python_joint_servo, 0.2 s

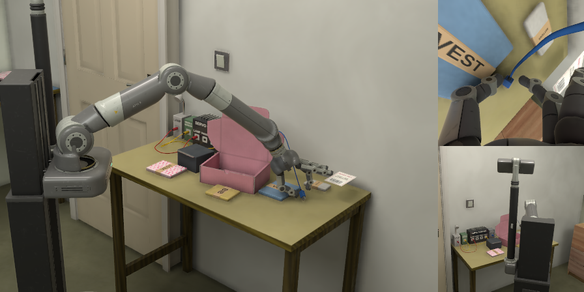R joints -14 57 -9 71 -2 25 -1, 879 102 37, 53 -1 -85, 85 5 53, 30, tips 0 -28 176, 30 121 160, 0 26 178, -30 125 157. Torso joints 709. Camera 407 -1860 987, 7 93 -37, 100 -7 2
arm.servo_j([-0.247, 0.990, -0.161, 1.233, -0.043, 0.439, -0.018])
arm.gripper.move(0.030)
arm.move_thumb(0.000, -0.028, 0.176)
arm.move_index(0.030, 0.121, 0.160)
arm.move_middle(0.000, 0.026, 0.178)
arm.move_ring(-0.030, 0.125, 0.157)
torso.move(0.709)

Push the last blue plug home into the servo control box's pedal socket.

arm.servo_j([-0.330, 0.977, -0.259, 1.327, 0.027, 0.261, 0.163])
arm.gripper.move(0.033)
arm.move_thumb(0.000, -0.029, 0.176)
arm.move_index(0.030, 0.126, 0.156)
arm.move_middle(0.000, 0.027, 0.178)
